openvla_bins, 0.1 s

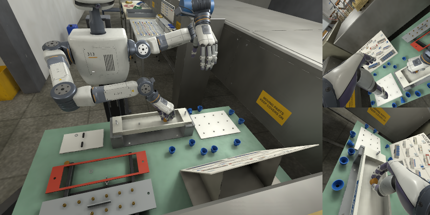R 22 55 843, -5 76 65, 99 11 -5, 11, tips 12 33 123, 25 58 124, 8 61 125, -11 43 56, -22 42 51. L 160 -201 685, -5 76 65, -24 -64 73, 96, tips 15 12 123, 21 -106 124, 4 -106 125, -13 -107 122, -28 -104 102. Base. Camera 690, 5 -76 -65

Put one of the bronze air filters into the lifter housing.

128 128 129 128 128 128 1 129 129 127 128 129 129 128 128 128 128 128 127 128 128 128 128 128 128 128 128 128 255 128 128 128 128 128 128 128 128 128 128 128 128 128 128 128 128 128 128
